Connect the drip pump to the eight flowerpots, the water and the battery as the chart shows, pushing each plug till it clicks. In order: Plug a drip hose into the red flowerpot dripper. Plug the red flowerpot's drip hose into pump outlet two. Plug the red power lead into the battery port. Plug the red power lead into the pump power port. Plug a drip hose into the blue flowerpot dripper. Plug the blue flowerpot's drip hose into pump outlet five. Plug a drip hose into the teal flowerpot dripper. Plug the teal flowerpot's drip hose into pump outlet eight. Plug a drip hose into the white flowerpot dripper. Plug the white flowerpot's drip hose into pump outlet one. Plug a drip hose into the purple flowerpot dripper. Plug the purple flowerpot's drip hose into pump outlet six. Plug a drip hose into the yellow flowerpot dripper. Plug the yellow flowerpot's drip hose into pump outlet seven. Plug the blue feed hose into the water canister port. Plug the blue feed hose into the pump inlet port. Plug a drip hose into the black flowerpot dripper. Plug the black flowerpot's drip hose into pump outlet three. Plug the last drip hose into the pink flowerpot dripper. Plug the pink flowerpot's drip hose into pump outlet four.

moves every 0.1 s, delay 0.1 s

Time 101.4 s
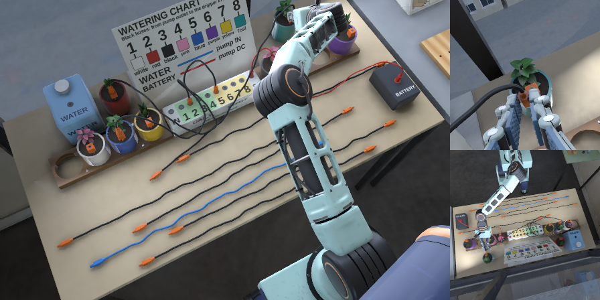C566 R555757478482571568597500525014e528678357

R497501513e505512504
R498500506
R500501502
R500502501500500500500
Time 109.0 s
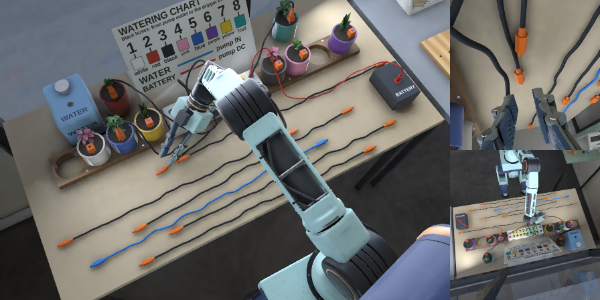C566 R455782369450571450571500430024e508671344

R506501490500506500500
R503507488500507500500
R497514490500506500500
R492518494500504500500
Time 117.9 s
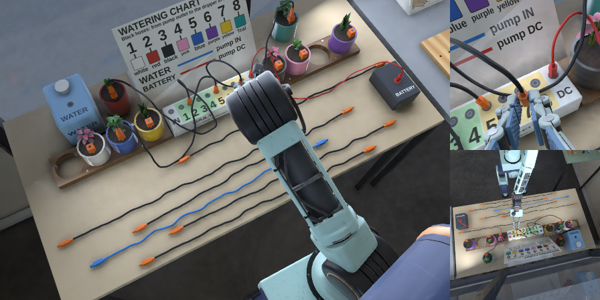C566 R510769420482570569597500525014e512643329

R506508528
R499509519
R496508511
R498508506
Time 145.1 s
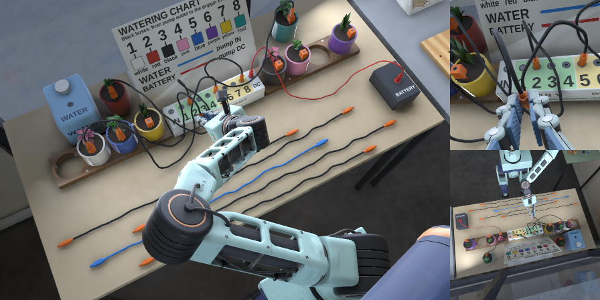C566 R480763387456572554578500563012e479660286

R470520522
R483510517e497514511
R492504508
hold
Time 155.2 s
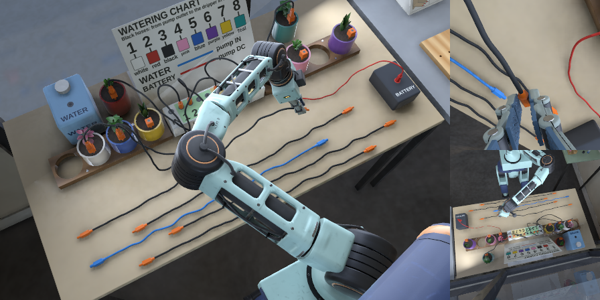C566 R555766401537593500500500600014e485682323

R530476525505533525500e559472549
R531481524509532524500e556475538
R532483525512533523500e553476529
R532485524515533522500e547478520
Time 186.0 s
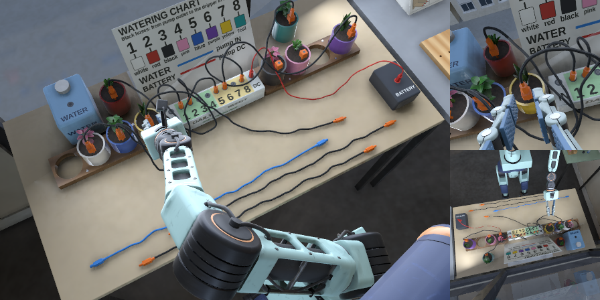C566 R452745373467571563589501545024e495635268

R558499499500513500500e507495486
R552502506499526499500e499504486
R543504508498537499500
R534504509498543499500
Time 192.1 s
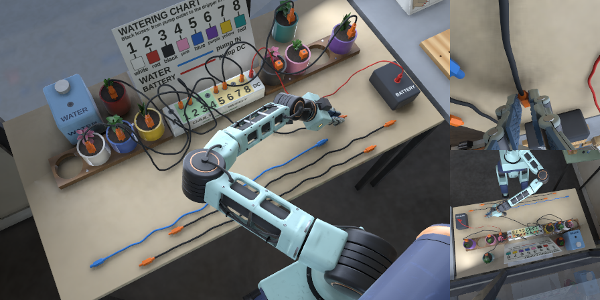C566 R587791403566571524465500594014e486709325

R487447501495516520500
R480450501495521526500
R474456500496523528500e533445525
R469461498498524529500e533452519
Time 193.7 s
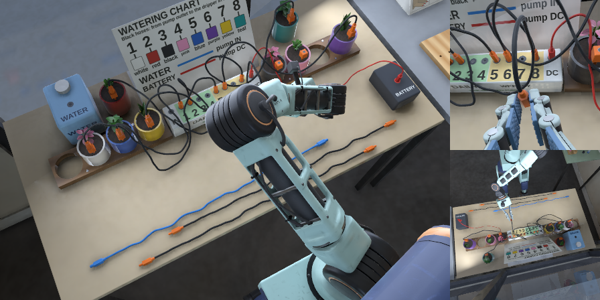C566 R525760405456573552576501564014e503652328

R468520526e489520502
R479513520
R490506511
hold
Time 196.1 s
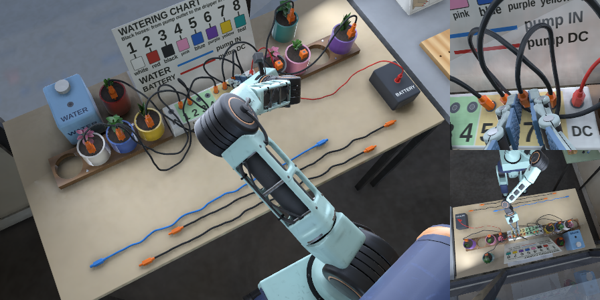C566 R507775427456570556578500562014e499668334

hold
R500501501
R500503500
R500505500
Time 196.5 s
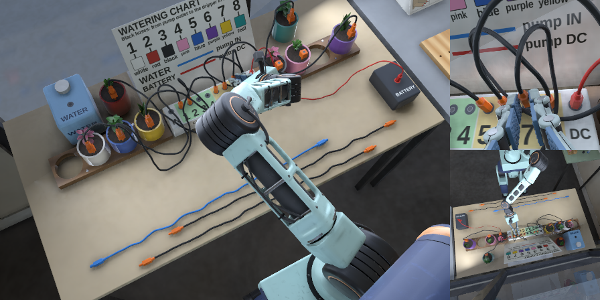C566 R507775428456570556578500562014e499669335

R500507500
R500509500
R500511500500500500500
R501512500
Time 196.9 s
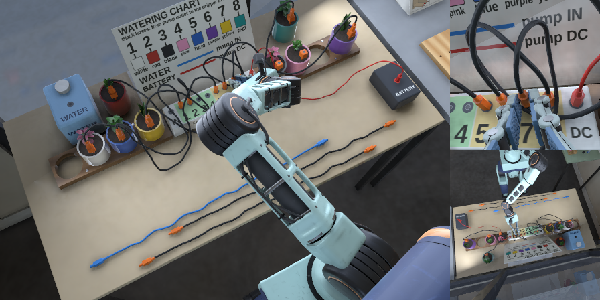C566 R507777428455570556578500562014e499670336

R501513499
R501515499
hold
hold
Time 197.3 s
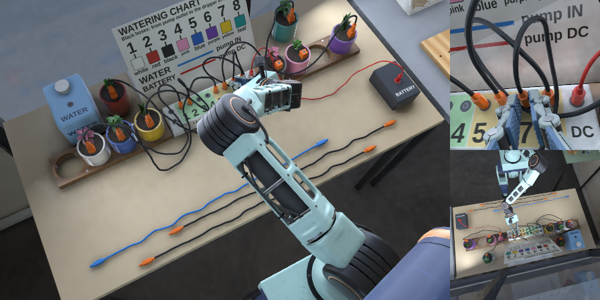C566 R507779428454568557578500562014e499672337

R500504500
R499498501e498497497
R499497501
hold
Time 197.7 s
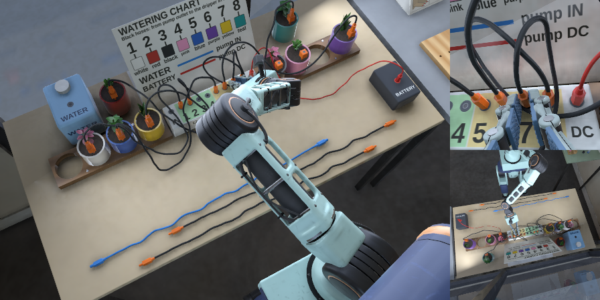C566 R507779428455570556578500562014e499672336

hold
R500498500501500501510
R500498500501500501507
R500499499500500500500
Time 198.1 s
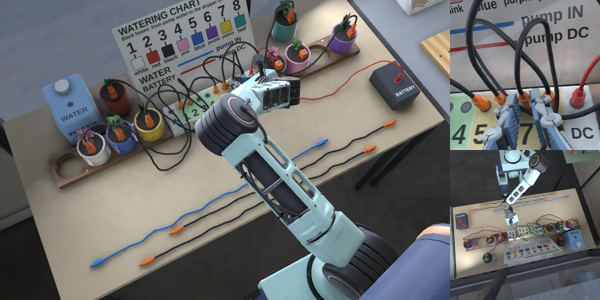C566 R507778429455570556578500562020e499671336

hold
R503495497
R508486490
R516475480
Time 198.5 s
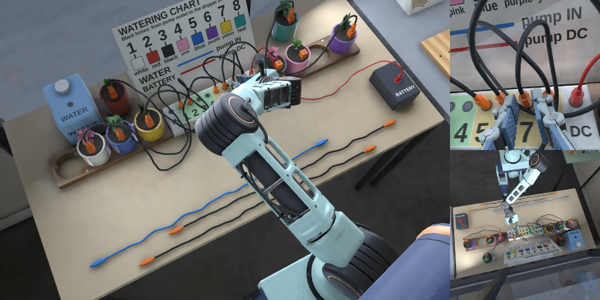C566 R508776427455570556578500562021e499670336

R525468470e505469487
R522466459500500500504e503466479
R508469450e498464469
R491475446499496500500e496467464
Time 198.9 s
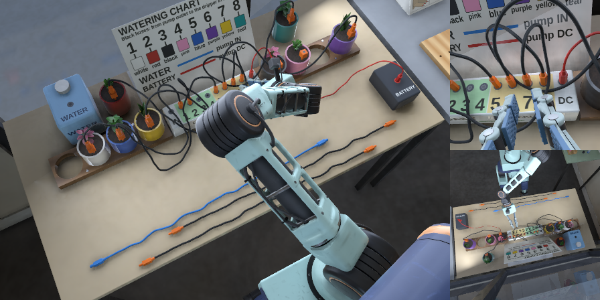C566 R516763413456569557579500562023e500657329

R476483447499490500500e496473465
R468489453499480500500e499482478
R466493461499469499500e504492497
R468495468498461498500e506500510
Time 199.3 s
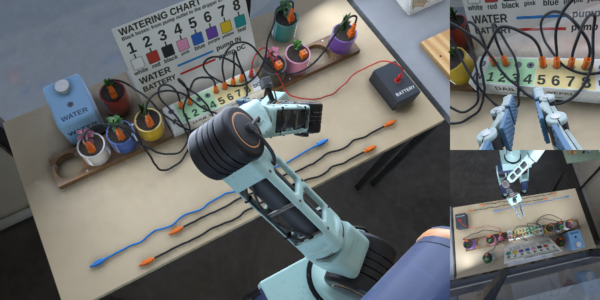C566 R505755391445570545563500577025e498646315

R471496472498457498500e505507515
R472496473498456497500e501510513
R471495474499455495500e497511508
R469495474500455494500e492511502
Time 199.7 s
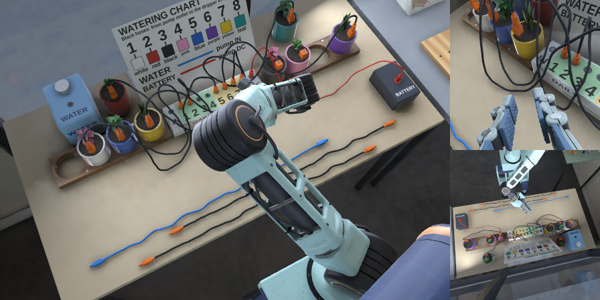C566 R493753379432574505506499600025e500647319

R469497473501456493500e488512496
R468497473503457492500e484512489
R466497472505456492500e482511483
R467498472507458493500e482509478
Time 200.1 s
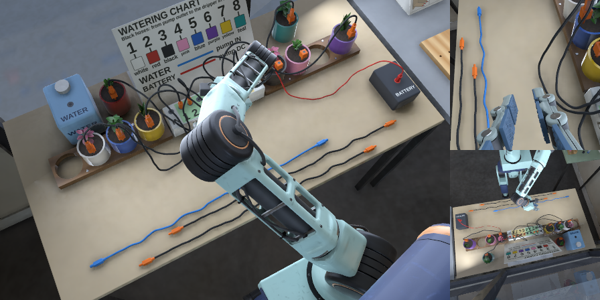C566 R479751367452581467443500582025e494652316

R466500471509458493500e480509472
R466500470511459494500e481506466
R467501469512459495500e483504460
R468502469514459497500e486501455
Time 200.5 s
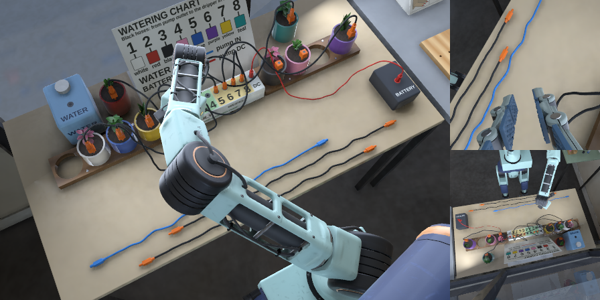C566 R464751355486590459405500532025e486655304

R468503469515458500500e489498450
R470504469516460502500e495494447
R471505469517461505500e501491445
R472505469516460508500e507487445
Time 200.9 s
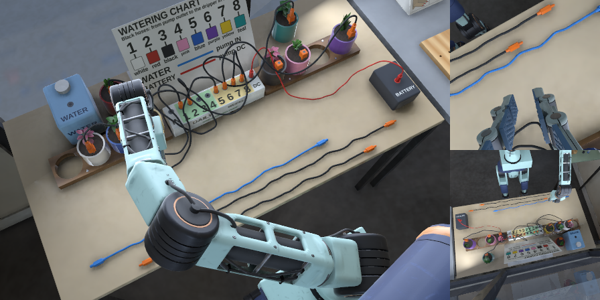C566 R450753341506598480405499470025e481655283

R474506470516461510500
R476507472515462513500
R477508472513461516500
R478508474511462518500e525471489
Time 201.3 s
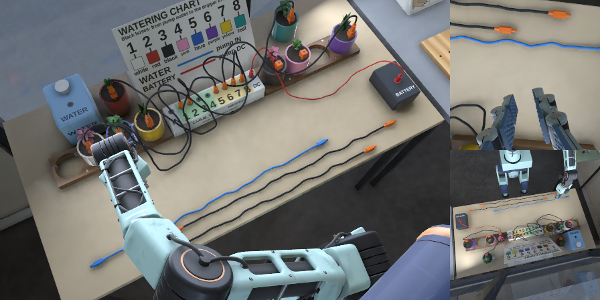C566 R439756328493600504439499421025e486647262

R479508477508465518500
R481508479506467518500
R485508484503472517500
R487507486500475516500
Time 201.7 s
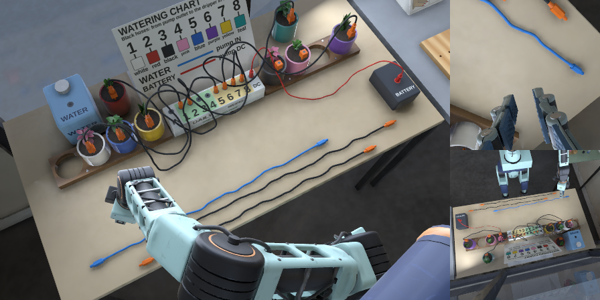C566 R430760318464593505487500401025e496635264

R487507487499476515500
R482512483497473517500
R478517480495471520500
R476526476495475518500
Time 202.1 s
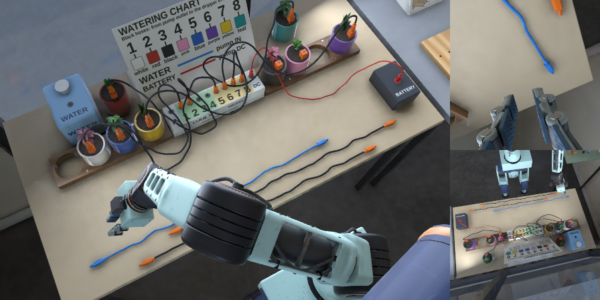C566 R423764310445582485526499403025e497634281

R477535472495482513500
R484537474496489508500e472541508
R493532482
R498519491
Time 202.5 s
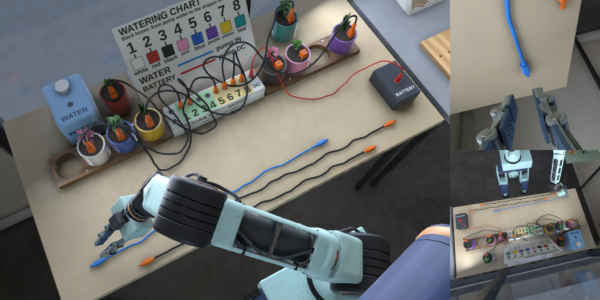C566 R415779300438571466548500412025e485650289

R500508497
hold
hold
R494508497
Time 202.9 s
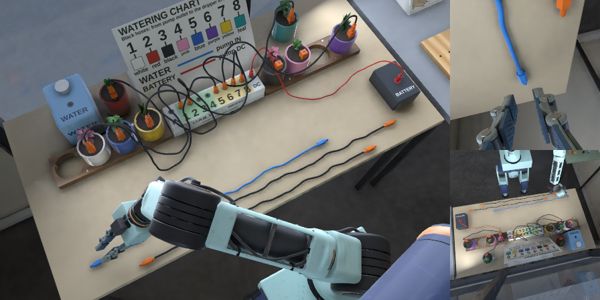C566 R415782298438571466547500412025e482654289

R489516494
R488522492
R490521494
R494518497
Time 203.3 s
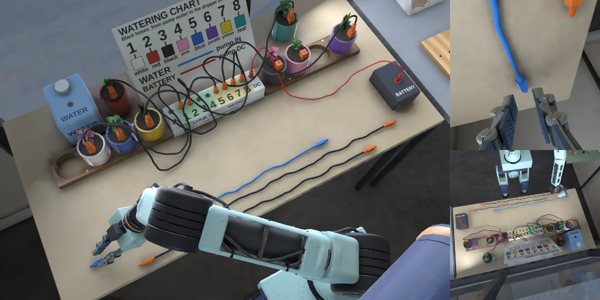C566 R411789296438571466548500412025e479660289

R497514499
R499509500
R500505500
hold
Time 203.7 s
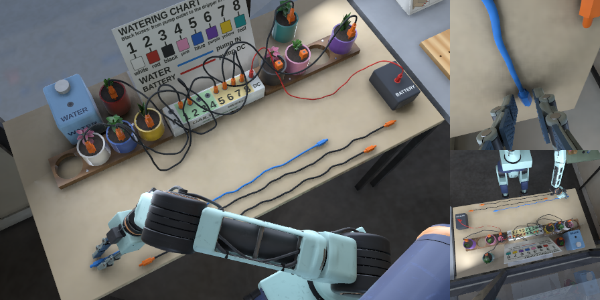C566 R410794295438571466547500412025e477665289

R500501500
R500501500500500500490
R500501499500500500490
R500501500500500500490
R500501500500500500485
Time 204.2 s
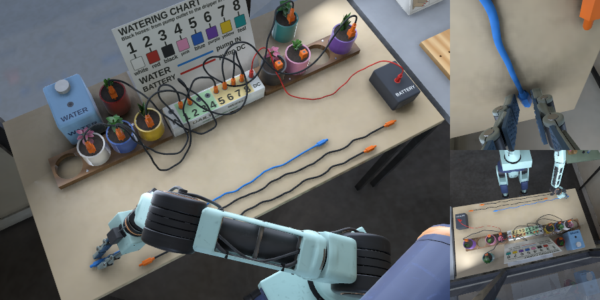C566 R410795295438570466547500412015e477666289

hold
hold
hold
hold
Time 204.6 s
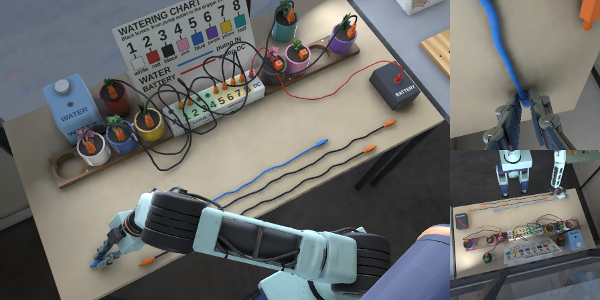C566 R410795295437570466547500412014e477666289

hold
hold
R501489502
R502474504501499498500
R502458507505495492500e516462488
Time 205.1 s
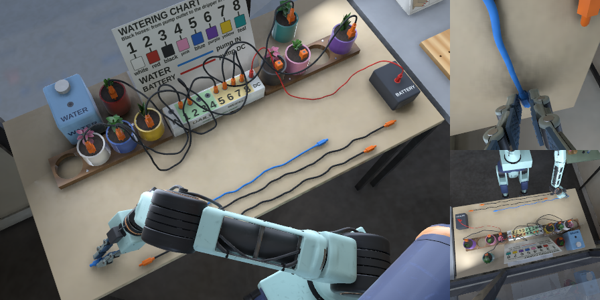C566 R410792296438571466547500412014e477665289

R500448511509490485500e518460474
R498449516513484482500e513473470
R497456519515480481500e504491472
R496459522517477481500e497503477
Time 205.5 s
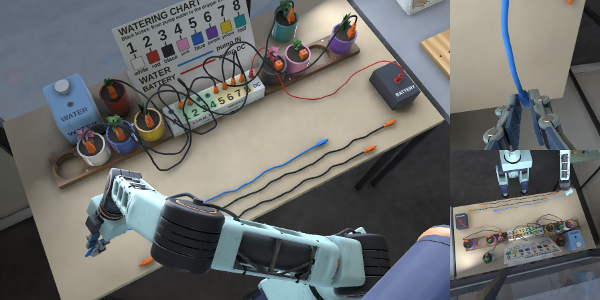C566 R410771301460586469563501422014e484650281

R497458525519474483500e494509484
R497457529521471485500e493512489
R497458533522470487500e494512493
R498461535522469490500e496508495
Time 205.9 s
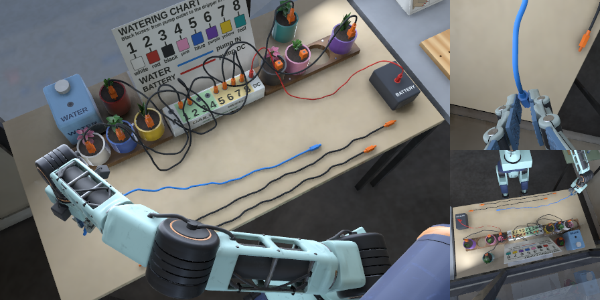C566 R409753313492599487588501453014e482653273

R499461537522468493500e500501493
R499463538522468496500
R500465540522468499500
R501468544521468502500
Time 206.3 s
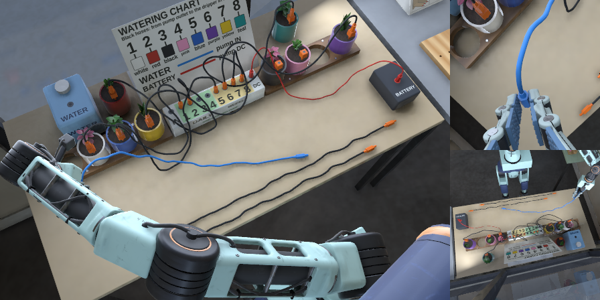C566 R409737329499598518600501499014e482653271

R502470546520468504500
R502475549519468506500e523470497
R502482552518468508500e526467512
R502488550516471509500e530466531
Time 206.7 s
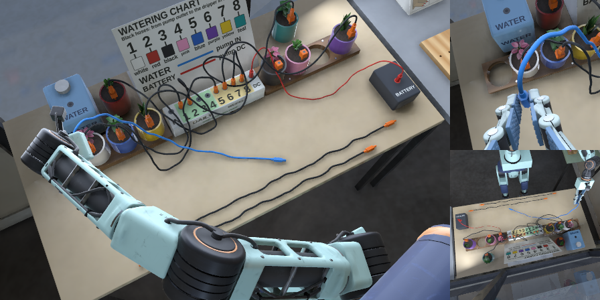C566 R409725349478589541589501545014e490641268

R502495538510478508500e526474537
R501499528506484506500e521482538
R500501525506486505500e523486545
R501502525505486506500e527489553
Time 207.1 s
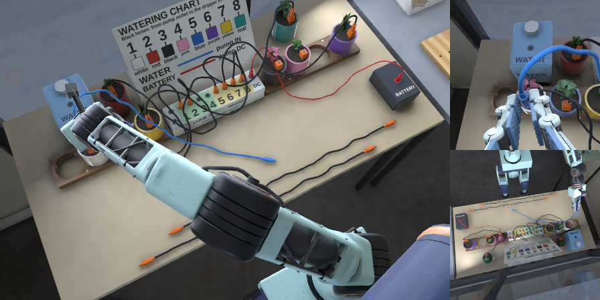C566 R410723365457579543571500571014e501630282

R500504529504487506500e527496559
R498509533503489505500e523505562
R496513537503489505500e521514564
R494521539502492505500e515524560
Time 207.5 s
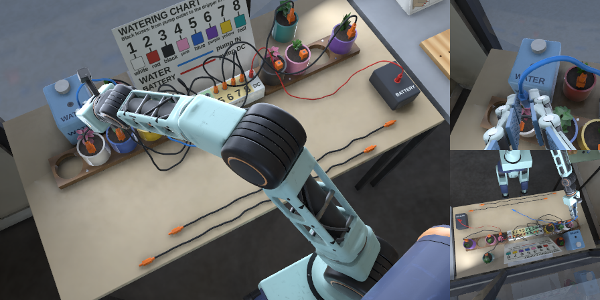C566 R410726378444573539557499582014e511629306

R490534541e502537555
R484546538500499501500
R479552533e483552537
R479547524e484550528
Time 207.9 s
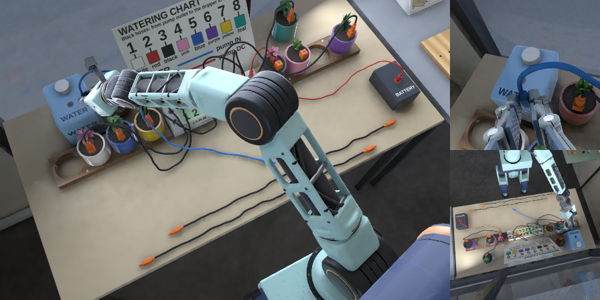C566 R404741395439571537552500586014e512643329

R483535515e487539517
R489522508
R495510503
hold
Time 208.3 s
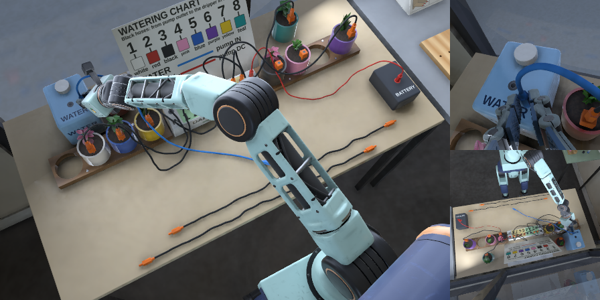C566 R397754401439570537552500585014e507660338

hold
hold
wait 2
R500501500
hold
